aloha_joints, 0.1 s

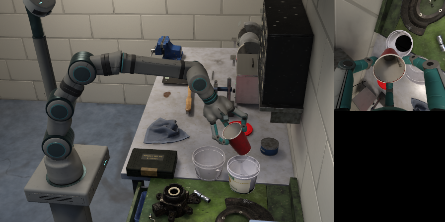R joints -13 14 9 78 0 49 -163, 728 88 252, 47 10 -88, -88 10 -46, 77, tips 0 -47 178, 43 25 178, -42 24 178. Camera 729 -1284 1236, -16 83 -54, 99 16 -5
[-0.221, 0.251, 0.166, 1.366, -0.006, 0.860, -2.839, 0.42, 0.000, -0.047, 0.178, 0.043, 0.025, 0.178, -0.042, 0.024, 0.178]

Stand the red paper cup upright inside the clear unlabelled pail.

[-0.246, 0.292, 0.136, 1.310, 0.001, 1.067, -2.842, 0.34, 0.000, -0.042, 0.177, 0.034, 0.020, 0.176, -0.033, 0.021, 0.175]
